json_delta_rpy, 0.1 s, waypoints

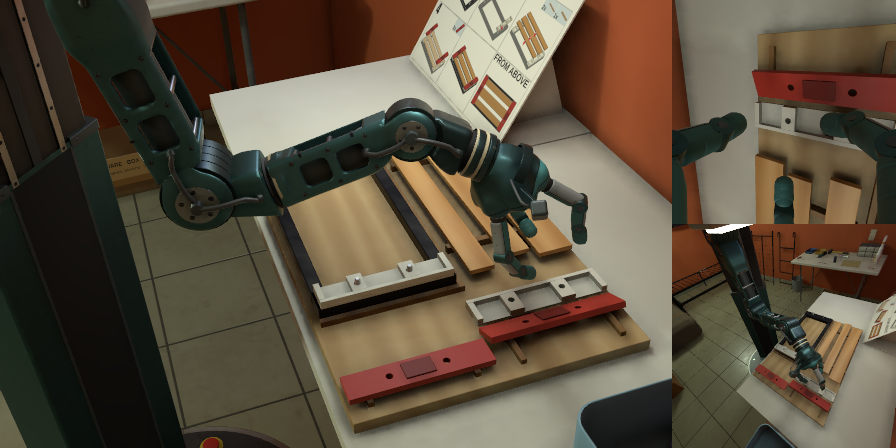R 535 228 919, 41 21 -89, -88 -17 -45, 71, tips 0 -44 152, 38 22 153, -38 22 153. Base. Camera 700 -623 1590, -39 70 -59, 90 43 -7

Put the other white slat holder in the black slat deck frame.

{"arm": {"position": {"x": 0.6, "y": 0.3, "z": -24.6}, "rotation": {"roll": -5.0, "pitch": 10.6, "yaw": -0.5}, "thumb": {"thumb_x": 0.0, "thumb_y": -0.7, "thumb_z": 0.0}, "index": {"index_x": -0.6, "index_y": -0.1, "index_z": -0.6}, "middle": {"middle_x": 0.7, "middle_y": -0.2, "middle_z": -0.5}}, "base": {"forward": 1.0, "left": 0.0, "turn_left": 0.0}}
